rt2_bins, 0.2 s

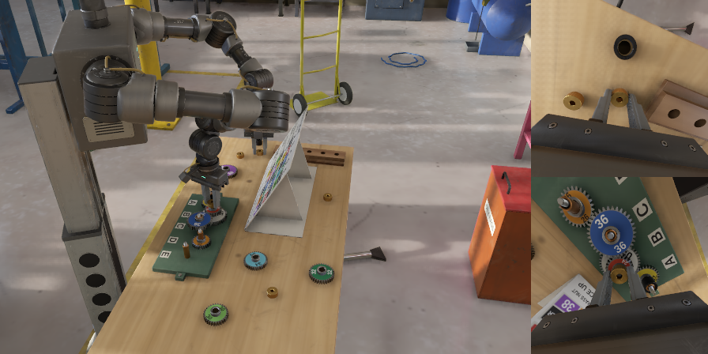R 287 -115 80, 0 0 -100, -69 73 0, 26. L 516 248 14, 0 -1 -100, 95 -30 0, 28. Base. Camera 204 -1325 988, 17 81 -56, 97 -22 -2

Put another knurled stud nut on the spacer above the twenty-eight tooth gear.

0 128 128 128 128 128 128 164 128 128 128 128 128 128 255 128 128 128
